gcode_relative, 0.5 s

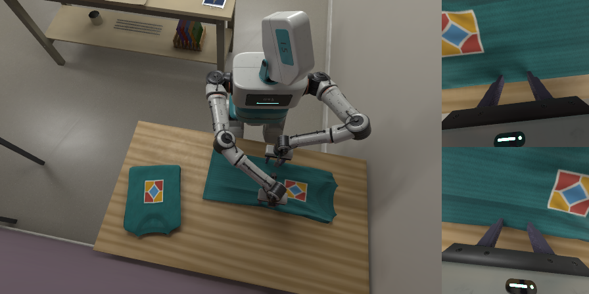R 553 24 39, 0 0 -100, 16 99 0, 66. L 335 69 39, -1 0 -100, -16 -99 0, 64. Base. Camera 817 -205 1384, -39 -1 -92, -2 100 0

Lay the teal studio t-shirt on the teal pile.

T1 G91 G1 X-0.2 Y0.9 Z-4.1 A0.1 B0.1 C0.6 S65.9
T2 G91 G1 X-0.8 Y-1.1 Z-3.6 A0.1 B0.0 C0.4 S63.5
